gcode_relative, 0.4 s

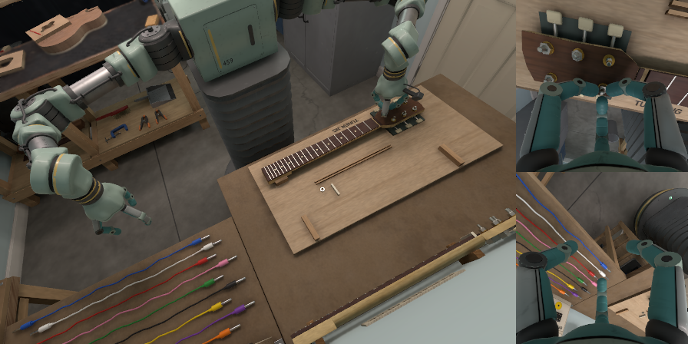R 420 -483 165, 0 0 -100, -36 93 0, 80, tips 0 -48 147, 42 24 147, -42 24 147. L 388 394 58, 4 10 -99, 65 -76 -5, 13, tips 0 15 133, 12 -7 133, -12 -7 133. Base. Camera 825 -177 739, -53 9 -84, 41 90 -16

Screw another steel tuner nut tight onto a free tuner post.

T1 G91 G1 X0.0 Y0.0 Z0.0 A0.0 B0.0 C0.0 S79.8
T2 G91 G1 X0.1 Y0.0 Z0.1 A-4.0 B-3.6 C49.9 S12.7
